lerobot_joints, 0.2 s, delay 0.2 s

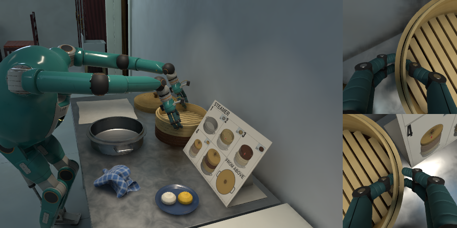R joints 112 30 -89 52 -103 64 -32, 741 -68 122, 47 -5 -88, -11 -99 0, 9, tips 0 -14 145, 12 11 146, -12 11 146. L joints 96 42 -58 50 -114 67 -66, 769 209 117, 46 -4 -88, -10 -100 -1, 9, tips 0 13 145, 12 -12 146, -12 -13 146. Torso joints 416. Base. Camera 728 -1331 764, -2 91 -42, 100 5 6
{"right_j1.pos": 112.5, "right_j2.pos": 30.4, "right_j3.pos": -88.7, "right_j4.pos": 51.7, "right_j5.pos": -102.6, "right_j6.pos": 63.8, "right_j7.pos": -32.0, "right_grip.pos": 7, "right_thumb_x.pos": 0.0, "right_thumb_y.pos": -14.4, "right_thumb_z.pos": 144.7, "right_index_x.pos": 11.5, "right_index_y.pos": 11.0, "right_index_z.pos": 146.0, "right_middle_x.pos": -11.5, "right_middle_y.pos": 11.5, "right_middle_z.pos": 146.2, "left_j1.pos": 96.3, "left_j2.pos": 42.0, "left_j3.pos": -58.4, "left_j4.pos": 50.5, "left_j5.pos": -113.8, "left_j6.pos": 67.0, "left_j7.pos": -66.1, "left_grip.pos": 7, "left_thumb_x.pos": 0.0, "left_thumb_y.pos": 13.3, "left_thumb_z.pos": 145.1, "left_index_x.pos": 11.5, "left_index_y.pos": -12.1, "left_index_z.pos": 146.4, "left_middle_x.pos": -11.5, "left_middle_y.pos": -12.8, "left_middle_z.pos": 146.4, "t1.pos": 415.9, "forward.pos": 0.0, "left.pos": 0.0, "turn_left.pos": 0.0}

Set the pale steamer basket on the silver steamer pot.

{"right_j1.pos": 115.0, "right_j2.pos": 31.8, "right_j3.pos": -87.7, "right_j4.pos": 52.8, "right_j5.pos": -101.2, "right_j6.pos": 66.5, "right_j7.pos": -32.7, "right_grip.pos": 0, "right_thumb_x.pos": 0.0, "right_thumb_y.pos": 10.9, "right_thumb_z.pos": 131.1, "right_index_x.pos": 11.5, "right_index_y.pos": -8.3, "right_index_z.pos": 136.5, "right_middle_x.pos": -11.5, "right_middle_y.pos": -8.7, "right_middle_z.pos": 136.5, "left_j1.pos": 98.8, "left_j2.pos": 43.2, "left_j3.pos": -57.9, "left_j4.pos": 51.4, "left_j5.pos": -112.8, "left_j6.pos": 70.0, "left_j7.pos": -66.2, "left_grip.pos": 0, "left_thumb_x.pos": 0.0, "left_thumb_y.pos": -12.9, "left_thumb_z.pos": 130.6, "left_index_x.pos": 11.5, "left_index_y.pos": 8.8, "left_index_z.pos": 136.6, "left_middle_x.pos": -11.5, "left_middle_y.pos": 9.1, "left_middle_z.pos": 136.5, "t1.pos": 416.1, "forward.pos": 0.0, "left.pos": -0.1, "turn_left.pos": 0.0}
